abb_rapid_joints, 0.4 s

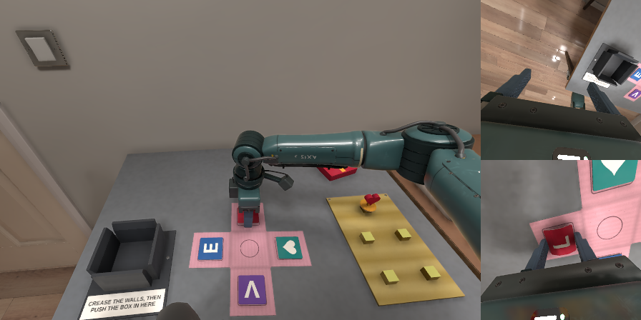R joints 77 33 -94 95 -102 81 -13, 459 -126 814, -1 0 -100, -97 23 1, 51. L joints 101 74 -84 108 -81 105 -145, 400 371 1034, -1 0 -100, 0 -100 0, 110. Torso joints 366. Base. Camera 112 -20 1303, 74 -18 -65, -24 -97 0
T_ROB_R: MoveAbsJ [76.6,33.1,-93.6,95.3,-101.8,80.6,-12.9], vmax, fine, tool0;
T_ROB_R: g_MoveTo 50.7;
T_ROB_L: MoveAbsJ [101.0,73.9,-84.0,107.6,-81.5,105.0,-145.0], vmax, fine, tool0;
T_ROB_L: g_MoveTo 110.0;
Set_torso [365.7];
Set_base [0.0,0.0,0.0];

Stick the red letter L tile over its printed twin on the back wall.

T_ROB_R: MoveAbsJ [76.6,33.0,-93.5,95.1,-101.7,80.7,-12.7], vmax, fine, tool0;
T_ROB_R: g_MoveTo 61.7;
Set_base [-0.2,0.1,0.0];
